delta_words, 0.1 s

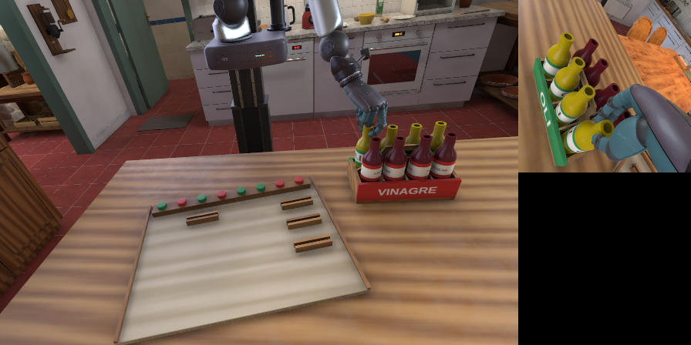R 258 376 678, 1 100 0, 63 -1 -78, 15, tips 16 30 124, 24 58 126, 6 61 125, -10 43 56, -22 42 51. Base. Camera 559, -7 58 81, 99 12 0

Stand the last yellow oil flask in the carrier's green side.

R down 6 close 14t502522493i498489496m500489495r500500500l501499501
